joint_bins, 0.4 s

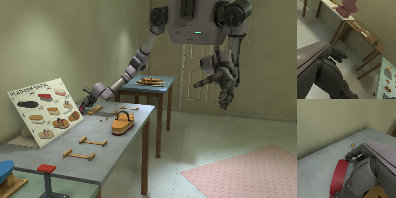R joints -9 33 52 -16 -43 149, 282 -712 23, 45 -22 -87, -51 -86 -5, 67, tips 15 -9 124, 26 102 126, 5 43 74, -11 40 66, -27 38 59. L joints -22 -7 139 -25 -58 101, 408 310 352, 84 -29 -45, -22 -95 20, 96, tips 15 12 123, 26 -105 124, 5 -106 125, -16 -106 122, -40 -102 103. Torso joints 626. Base. Camera 1118 669 526, -72 -65 -26, -67 74 3

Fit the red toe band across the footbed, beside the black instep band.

137 125 113 122 136 129 175 128 129 128 128 128 128 128 128 128 128 128 128 128 128 128 128 128 128 128 128 128 255 128 128 128 128 128 128 128 128 128 128 128 128 128 128 128 128 128 128 128
